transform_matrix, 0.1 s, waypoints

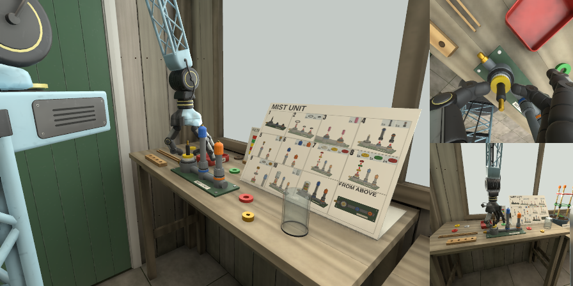R 566 -120 73, 0 -2 -100, 15 -99 2, 38, tips 0 -33 158, 30 100 174, 0 29 161, -30 100 174. Camera -216 -461 312, 93 28 -23, 28 -96 -1
matrix: 0.988 0.153 0.000 0.566 0.153 -0.988 -0.018 -0.120 -0.003 0.018 -1.000 0.073; gripper: 0.038; thumb: 0.000 -0.033 0.158; index: 0.030 0.100 0.174; middle: 0.000 0.029 0.161; ring: -0.030 0.100 0.174

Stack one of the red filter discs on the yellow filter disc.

matrix: 0.987 0.162 -0.004 0.566 0.162 -0.987 -0.010 -0.120 -0.005 0.009 -1.000 0.073; gripper: 0.047; thumb: 0.000 -0.037 0.158; index: 0.030 0.120 0.161; middle: 0.000 0.034 0.161; ring: -0.030 0.120 0.161
